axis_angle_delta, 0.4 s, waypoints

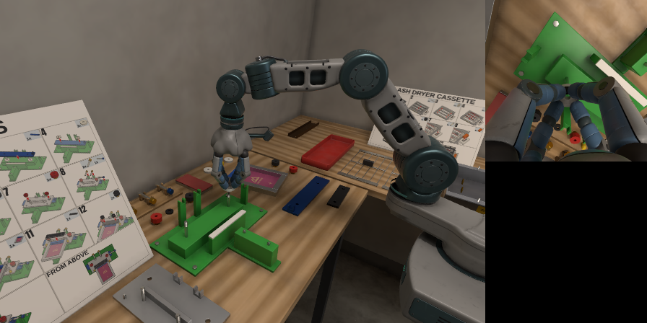R 631 184 127, 0 0 -100, 3 100 0, 16, tips 0 -14 158, 17 0 157, 0 21 158, -18 0 158. Base. Camera 151 745 551, 55 -71 -44, -77 -64 5

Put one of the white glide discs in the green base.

position: 0.1 -0.1 -1.1; rotation: 0.46 -0.88 0.11 0.1; gripper: 0.1; thumb: 0.0 1.2 -0.6; index: -1.5 0.0 -0.8; middle: 0.0 -1.9 -0.9; ring: 1.7 0.0 -0.9
